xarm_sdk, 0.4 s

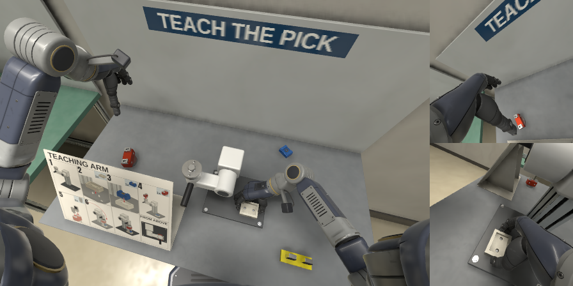R 304 -128 31, -31 6 -95, 25 97 -2, 59, tips 15 11 124, 24 84 125, 7 84 125, -10 43 56, -22 42 51. L 514 255 396, 0 0 -100, -100 0 0, 96, tips 15 12 123, 21 -106 124, 4 -106 125, -13 -107 122, -28 -104 102. Base. Head 0 57. Camera 103 1 788, 54 0 -84, 0 -100 0
right.set_servo_cartesian([304.1, -127.8, 31.2, -179.1, -18.2, 165.1])
right.set_gripper_position(520)
right.move_thumb(15.1, 10.6, 124.3)
right.move_index(24.1, 84.3, 125.3)
right.move_middle(7.0, 84.4, 125.0)
right.move_ring(-10.3, 43.1, 55.7)
right.move_little(-21.8, 41.6, 50.9)
left.set_servo_cartesian([513.8, 255.1, 395.5, 179.8, 0.0, -90.0])
left.set_gripper_position(850)
left.move_thumb(15.1, 12.0, 123.1)
left.move_index(21.1, -105.7, 124.2)
left.move_middle(4.0, -106.2, 125.3)
left.move_ring(-12.5, -106.9, 121.5)
left.move_little(-28.1, -104.4, 102.2)
base.move(0.0, 0.0, 0.0)
head.move(0.1, 57.0)

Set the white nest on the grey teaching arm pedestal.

right.set_servo_cartesian([304.3, -127.7, 31.6, -179.1, -18.1, 165.1])
right.set_gripper_position(565)
right.move_thumb(15.0, 6.7, 124.4)
right.move_index(24.2, 87.3, 125.3)
right.move_middle(7.0, 87.4, 125.2)
right.move_ring(-10.1, 42.5, 55.7)
right.move_little(-21.3, 41.1, 51.7)
left.set_servo_cartesian([513.8, 255.3, 395.5, 179.8, 0.0, -90.0])
base.move(0.0, -0.1, 0.0)
head.move(0.0, 56.9)
